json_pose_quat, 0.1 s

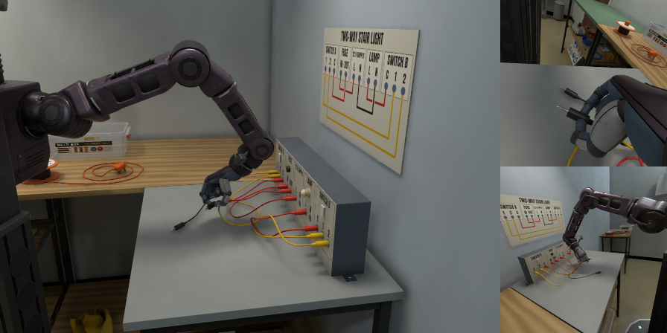R 167 -477 863, -36 11 -93, 31 95 -1, 2, tips 15 28 90, 16 47 92, 5 38 52, -8 35 47, -18 35 43. Base. Camera -782 -731 1309, 93 15 -32, 16 -99 0
{"arm": {"position": [0.167, -0.477, 0.863], "rotation": [0.188, -0.157, -0.969, -0.024], "gripper": 0.002, "thumb": [0.015, 0.028, 0.090], "index": [0.016, 0.047, 0.092], "middle": [0.005, 0.038, 0.052], "ring": [-0.008, 0.035, 0.047], "little": [-0.018, 0.035, 0.043]}, "base": [0.000, 0.000, 0.000]}

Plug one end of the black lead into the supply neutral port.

{"arm": {"position": [0.170, -0.494, 0.878], "rotation": [0.191, -0.050, -0.980, 0.007], "gripper": 0.000, "thumb": [0.017, 0.045, 0.080], "index": [0.018, 0.032, 0.082], "middle": [0.005, 0.038, 0.053], "ring": [-0.009, 0.035, 0.047]}}
